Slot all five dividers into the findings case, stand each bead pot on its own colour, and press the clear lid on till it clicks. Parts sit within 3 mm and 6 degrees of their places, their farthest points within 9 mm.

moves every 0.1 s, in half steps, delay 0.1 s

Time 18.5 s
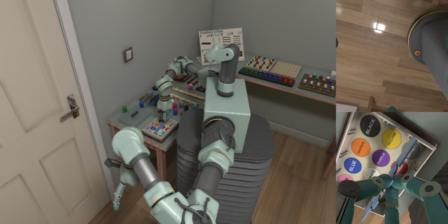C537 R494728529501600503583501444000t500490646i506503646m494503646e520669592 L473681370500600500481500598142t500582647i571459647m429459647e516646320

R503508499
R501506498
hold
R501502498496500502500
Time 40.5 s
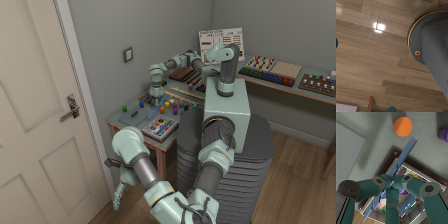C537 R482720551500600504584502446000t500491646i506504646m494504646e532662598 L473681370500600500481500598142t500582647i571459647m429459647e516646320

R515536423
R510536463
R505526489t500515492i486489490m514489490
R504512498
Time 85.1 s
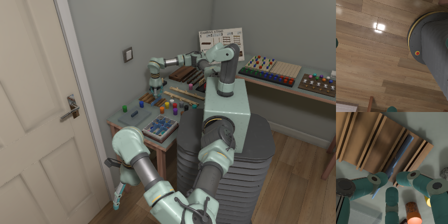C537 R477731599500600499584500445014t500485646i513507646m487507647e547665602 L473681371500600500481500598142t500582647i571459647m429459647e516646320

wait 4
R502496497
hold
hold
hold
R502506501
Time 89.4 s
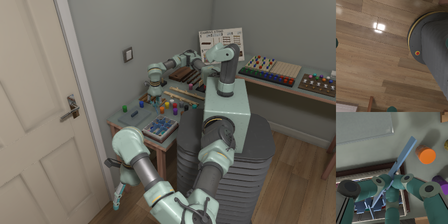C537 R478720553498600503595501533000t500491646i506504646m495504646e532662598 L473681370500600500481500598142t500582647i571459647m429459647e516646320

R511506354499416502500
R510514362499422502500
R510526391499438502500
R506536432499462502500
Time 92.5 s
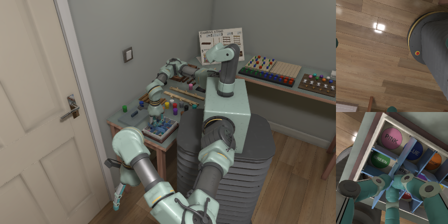C537 R480731520500600499558500582000t500491646i506504646m495504646e509669585 L473681370500600501481499598142t500582647i571459647m429459647e516646320

hold
hold
hold
hold
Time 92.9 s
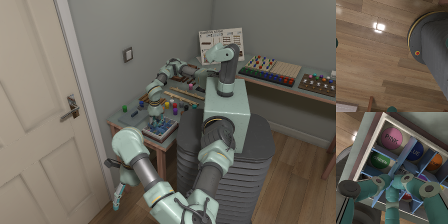C537 R480731521500600499558500582000t500491646i506504646m495504646e509669585 L473681370500600500481500598142t500582647i571459647m429459647e516646320

hold
hold
Rt500507497i492495495m509495495
R501496503t500501500i499500500m501500500
Rt500499500i501501500m499501500
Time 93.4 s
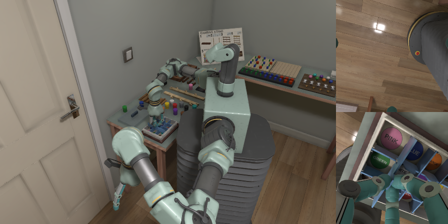C537 R480731520500600499558500582000t500490646i506504646m494504646e509669585 L473681370500600500481500598142t500582647i571459647m429459647e516646320

Rt500498499i502501499m498501499
Rt500497499i503501499m497501499
Rt500492500i508504500m492504500
Rt500484500i515508500m485508500
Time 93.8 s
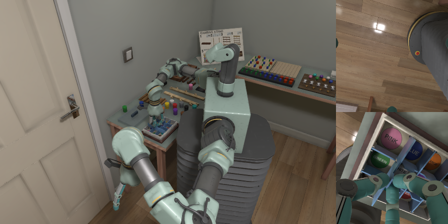C537 R480731521500600499558500582009t500485646i510506646m491506646e509669585 L473681370500600500481500598142t500582647i571459647m429459647e516646320

Rt500478501i521512501m479512501
Rt500474500i524514500m476513500
Rt500483500m482510500
hold
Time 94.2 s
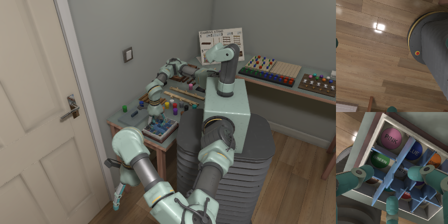C537 R480731521500600499558500582064t500458647i534520646m467519647e509669585 L473681370500600500481500598142t500582647i571459647m429459647e516646320

Ri504502500
hold
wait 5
R504494501
R504486501
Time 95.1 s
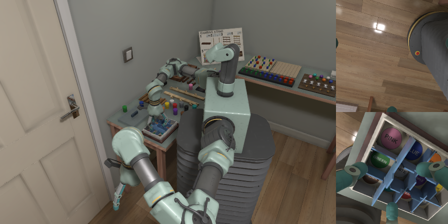C537 R480731521500600499558500582072t500456647i538522646m462522646e509669585 L473681370500600500481500598142t500582647i571459647m429459647e516646320

R503480499
R501476498
R496480495500498500500
R492486490
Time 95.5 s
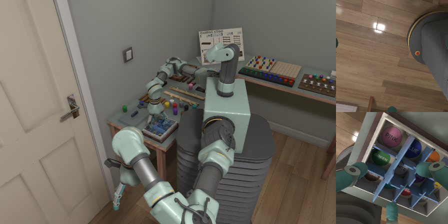C537 R480728520500600499558500582072t500456647i538522646m462522646e509667585 L473681370500600500481500598142t500582647i571459647m429459647e516646320

R488492485
R488496482500498500500
R488498482
R488498482500498500500
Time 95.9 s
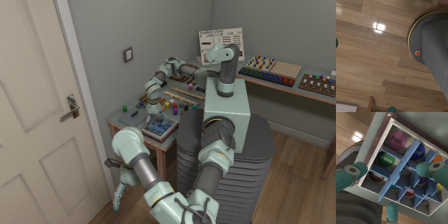C537 R478727518500600500557500582072t500456647i538522646m462522646e506666583 L473681370500600500481500598142t500582647i571459647m429459647e516646320

R493498486
R497498491
R499498497
hold
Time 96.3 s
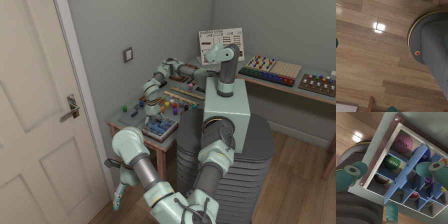C537 R476727516500600500556500583072t500456647i538522646m462522646e503667581 L473681370500600500481500598142t500582647i571459647m429459647e516646320

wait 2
R502502501
R502508501
R502512501
R503514499
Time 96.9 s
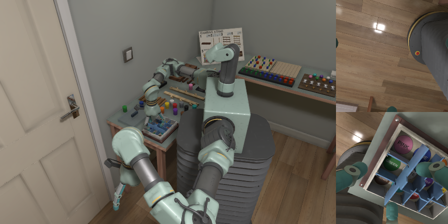C537 R476728516500600500556500583072t500456647i538522646m462522646e503667581 L473681370500600500481500598142t500582647i571459647m429459647e516646320

R503512499
R502512501
R502512501
R502512501
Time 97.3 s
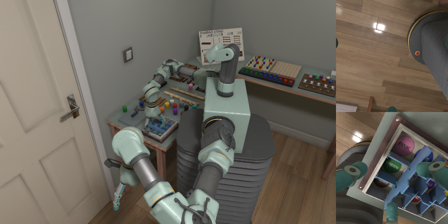C537 R476730515500600500556500583072t500456647i538522646m462522646e503668580 L473681370500600500481500598142t500582647i571459647m429459647e516646320

R502514501
R503514499
R504518501i501500501
R503520502
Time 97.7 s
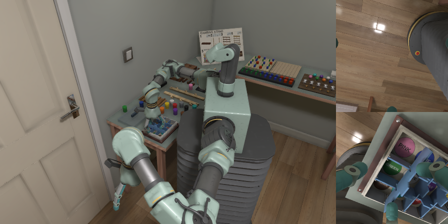C537 R476732515500600500556500583071t500456647i538522646m463522646e503669580 L473681370500600501481499598142t500582647i571459647m429459647e516646320

R503522502m499500501
R503524502
R503524502
R503522502
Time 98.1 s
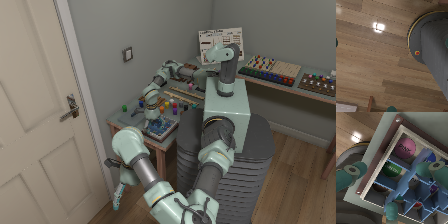C537 R476734515500600500556500583071t500456647i538522646m463522646e503670580 L473681370500600501481500598142t500582647i571459647m429459647e516646320

R503522502i501501501
R503522502m499500501
R504522501m498500501
hold
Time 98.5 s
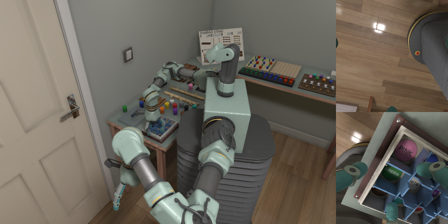C537 R476736515500600500556500583072t500456647i538522646m462522646e503672580 L473681370500600501481500598142t500582647i571459647m429459647e516646320

hold
Ri501500501m498500502
hold
Rm497500502
hold
R503508502
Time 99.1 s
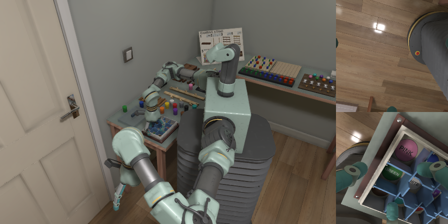C537 R476736515501600500556499583072t500456647i538522646m463522646e503672580 L473681370500600501481500598142t500582647i571459647m429459647e516646320

R503498502i501499501
R489492498m496500502
R468492491i501499501
R458494487
R469500489i499500500
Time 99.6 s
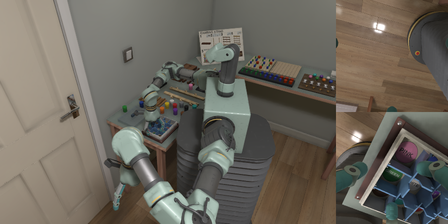C537 R474736515501600500556500583074t500456647i539522647m460522648e502672579 L473681370500600500481500598142t500582647i571459647m429459647e516646320

R484504494i499500499m502500499
R496508499
R502510501m502500499
R502512501m502500499
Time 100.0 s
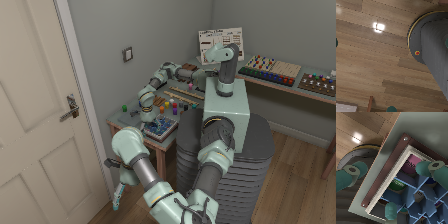C537 R470736513501600500556500583073t500456647i538521647m460522647e500672577 L473681370500600501481500598142t500582647i571459647m429459647e516646320

R502512501m503500499
hold
hold
hold
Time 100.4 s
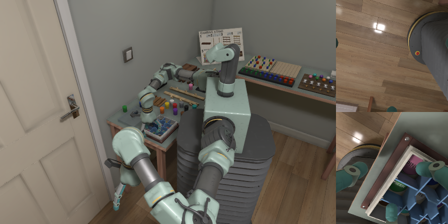C537 R470737513501600500556500583073t500456647i538521647m461522645e500673576 L473681370500600501481500598142t500582647i571459647m429459647e516646320

Rm503499501
hold
R501502503t500504500i496498500m504498501
R501484503t500512500i489494500m510495501
R504464508501498503500t500512500
R521450530501494503500t500500499i499500500m502500501
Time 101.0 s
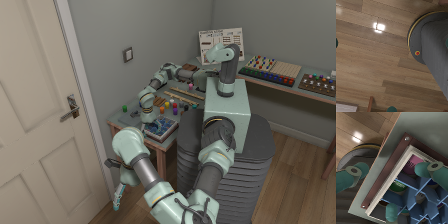C537 R470737513502600500556499583067t500460647i535520647m461522646e500672576 L473681370500600501481500598142t500582647i571459647m429459647e516646320

R541446558501492503500t500500498i498499498m507497498
R567458587500490500500t500511497i486492495m518491495
R583476603500488500500t500518496i480489493m521488493
R591490613500488500500t500499501i501501501m500500501
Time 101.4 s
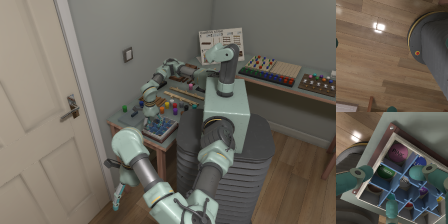C537 R475730520500600500553500585051t500467645i527516645m470517645e507667583 L473681370500600501481500598142t500582647i571459647m429459647e516646320

R592496614500488500500t500496502i505503503m496502503
R591498616500488500500t500493503i510505505
R591498616500486500500i504502502
R593498617500486500500
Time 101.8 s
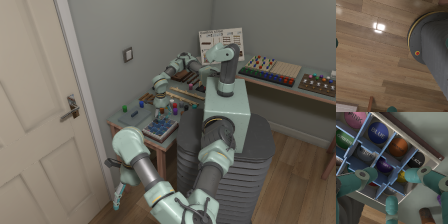C537 R489729539500600500547500588043t500470646i524514646m474515646e529664597 L473681370500600501481500598142t500582647i571459647m429459647e516646320

R592498614500488500500
R590502610501488498500
R582506600501490498500
R562516577501492498500
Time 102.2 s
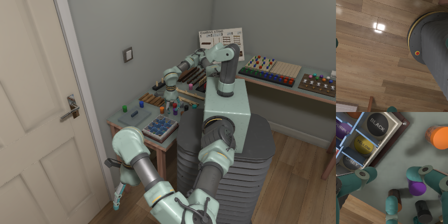C537 R506729559500600499540500592045t500469646i526515647m473515646e562660604 L473681370500600500481500598142t500582647i571459647m429459647e516646320

R539522550500494500500
R519520525
hold
hold
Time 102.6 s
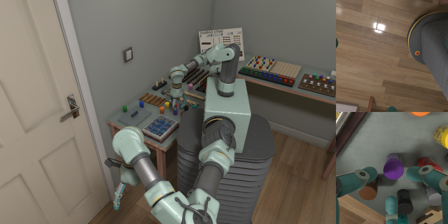C537 R512732567500600499537500593045t500469646i526515647m473515646e571660604 L473681370500600500481500598142t500582647i571459647m429459647e516646320

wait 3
R503498499
hold
R502498497
hold
hold
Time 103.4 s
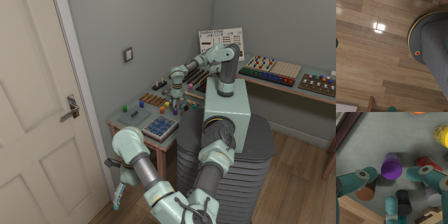C537 R512733568500600500537500593045t500469646i526515647m473515646e571660604 L473681370500600500481500598142t500582647i571459647m429459647e516646320

hold
R503506499
R502514501502500501500
R502522501
R502520501
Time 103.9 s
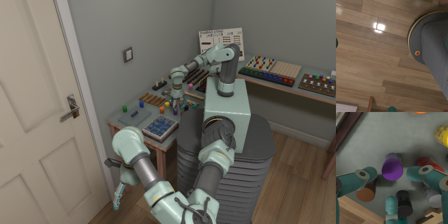C537 R512734568500600500537500593045t500469646i526515647m473515646e571660604 L473681370500600500481500598142t500582647i571459647m429459647e516646320

R503514499
R503506499
hold
hold
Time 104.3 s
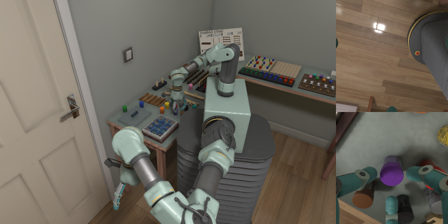C537 R512737568500600500537500593045t500469646i526515647m473515646e570661604 L473681370500600500481500598142t500582647i571459647m429459647e516646320

hold
Rt500508500i493496500m507497500
Rt500502500i498499500m502499500
Rt500505498i493496497m506497498
Rt500505500i495498500m504498500
